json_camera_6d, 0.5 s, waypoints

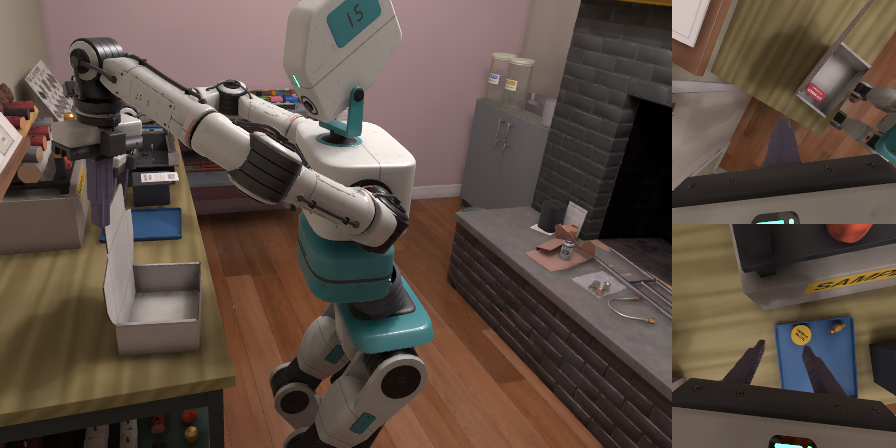R -602 -47 1488, -24 89 39, 0 -41 91, 70. L -392 -10 912, -16 90 41, 54 -27 80, 0. Base. Camera 1559, 7 -90 -43
{"right": {"position": [-0.602, -0.047, 1.488], "rotation": [-0.972, -0.217, -0.092, 0.004, -0.405, 0.914], "gripper": 0.070}, "left": {"position": [-0.392, -0.010, 0.912], "rotation": [-0.828, -0.347, 0.441, 0.538, -0.269, 0.799], "gripper": 0.000}, "base": [0.000, 0.000, 0.000]}

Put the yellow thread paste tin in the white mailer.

{"right": {"position": [-0.625, -0.036, 1.533], "rotation": [-0.968, -0.234, -0.096, 0.008, -0.408, 0.913], "gripper": 0.070}, "left": {"position": [-0.392, -0.010, 0.912], "rotation": [-0.828, -0.346, 0.441, 0.538, -0.269, 0.799], "gripper": 0.000}, "base": [0.000, 0.000, 0.000]}
